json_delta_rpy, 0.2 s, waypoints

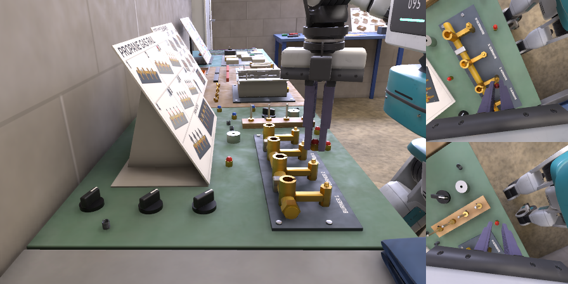R 303 -72 52, 0 0 -100, -80 60 0, 28. L 377 188 83, 0 0 -100, -95 31 0, 13. Base. Camera 531 757 316, 5 -93 -37, -100 -4 -3

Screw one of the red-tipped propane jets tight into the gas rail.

{"right": {"position": {"x": 0.2, "y": -0.2, "z": -0.1}}, "left": {"position": {"x": -1.0, "y": -2.3, "z": -6.0}, "rotation": {"roll": 0.0, "pitch": 0.0, "yaw": -0.1}, "grip": 0.00}}
